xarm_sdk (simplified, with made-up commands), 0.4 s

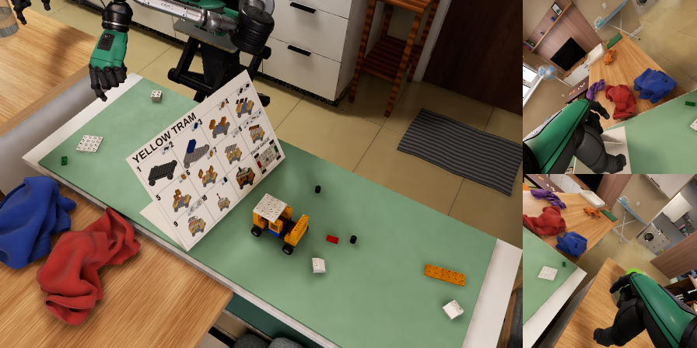R 500 -247 335, 0 0 -100, 100 2 0, 47, tips 15 4 124, 15 89 125, 6 43 74, -10 40 66, -21 39 59. L 608 170 329, -1 3 -100, -98 -20 0, 47, tips 15 -4 124, 15 -89 124, 6 -43 75, -10 -40 66, -21 -39 60. Base. Camera 1107 917 1017, -52 -33 -78, -54 84 0
right.set_servo_cartesian([499.9, -246.5, 335.2, -179.9, -0.2, 91.0])
right.set_gripper_position(415)
right.move_thumb(15.3, 4.4, 124.3)
right.move_index(15.4, 89.4, 125.4)
right.move_middle(6.2, 43.2, 73.8)
right.move_ring(-10.3, 40.3, 66.1)
right.move_little(-21.1, 39.3, 59.2)
left.set_servo_cartesian([608.2, 170.4, 328.6, 179.8, 2.1, -78.4])
left.set_gripper_position(414)
left.move_thumb(15.4, -4.4, 123.5)
left.move_index(15.3, -89.1, 123.7)
left.move_middle(6.3, -43.3, 74.7)
left.move_ring(-9.5, -40.1, 66.0)
left.move_little(-21.5, -39.1, 60.0)
base.move(0.0, 0.0, 0.0)

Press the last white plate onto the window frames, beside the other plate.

right.set_servo_cartesian([499.6, -246.7, 334.6, -179.9, -0.2, 91.0])
right.move_thumb(15.5, 4.7, 124.4)
right.move_index(14.7, 89.7, 125.3)
right.move_middle(6.2, 43.3, 73.4)
right.move_ring(-10.3, 40.3, 66.0)
right.move_little(-20.7, 39.3, 59.4)
left.set_servo_cartesian([616.1, 67.4, 327.5, 179.9, 1.3, -76.1])
left.move_thumb(15.3, -4.9, 123.4)
left.move_middle(6.3, -43.3, 74.8)
left.move_little(-21.1, -38.3, 59.5)
base.move(0.0, 0.1, 0.0)
